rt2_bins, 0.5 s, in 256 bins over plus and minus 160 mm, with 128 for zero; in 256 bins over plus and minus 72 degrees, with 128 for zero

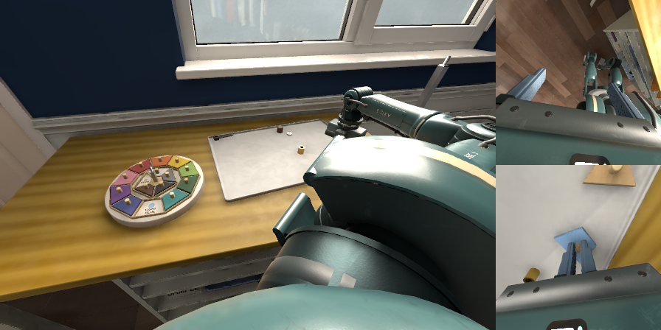R 167 -698 29, 0 0 -100, -99 16 0, 10. L 276 312 423, 0 0 -100, 0 -100 0, 110. Base. Head -52 40. Camera 82 -67 446, 47 -60 -64, -79 -61 0

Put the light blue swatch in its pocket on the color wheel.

0 144 156 173 128 128 137 255 128 128 128 128 128 128 0 128 128 128 128 128
